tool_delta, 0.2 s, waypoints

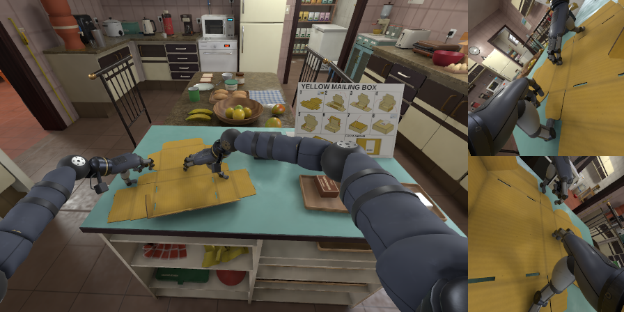R -110 540 535, 1 99 13, -96 -3 27, 96, tips 15 -37 105, 21 130 107, 4 130 108, -13 131 104, -30 124 84. L -342 523 516, 13 94 31, -69 31 -66, 35, tips 15 -12 112, 15 -82 113, 6 -44 74, -10 -40 66, -22 -39 60. Base. Head -19 40. Camera 536, 0 64 77, 100 0 0

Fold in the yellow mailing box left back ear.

R506494523504502499500t504506504i500500501m505484507r500500500l500500499 L502493505500500500499t500500500i500500500m500500500r500500500l500501499 B500500500
